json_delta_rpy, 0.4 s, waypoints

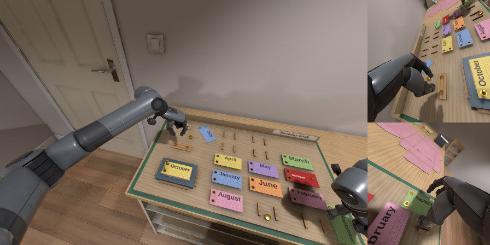R 294 -525 43, -1 1 -100, -36 -93 0, 45, tips 17 4 121, 27 88 122, 6 44 75, -13 40 66. L 602 43 122, 0 0 -100, -28 96 0, 7, tips 17 -29 123, 25 -63 125, 6 -44 75, -13 -40 67. Base. Camera 133 2 623, 73 2 -68, 3 -100 0

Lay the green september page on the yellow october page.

{"right": {"position": {"x": 0.0, "y": 1.4, "z": -3.2}, "rotation": {"roll": -0.2, "pitch": 0.0, "yaw": -0.2}, "thumb": {"thumb_x": 0.0, "thumb_y": 0.9, "thumb_z": -1.0}, "index": {"index_x": 0.0, "index_y": -1.0, "index_z": -1.5}, "middle": {"middle_x": 0.0, "middle_y": -0.4, "middle_z": -0.2}, "ring": {"ring_x": -0.1, "ring_y": 0.0, "ring_z": 0.1}}, "left": {"position": {"x": 0.1, "y": 0.4, "z": -0.1}, "thumb": {"thumb_x": 0.0, "thumb_y": 0.6, "thumb_z": 0.0}, "index": {"index_x": 0.3, "index_y": 0.0, "index_z": 0.0}, "middle": {"middle_x": 0.0, "middle_y": -0.5, "middle_z": -0.6}, "ring": {"ring_x": -0.2, "ring_y": -0.3, "ring_z": -0.5}}}
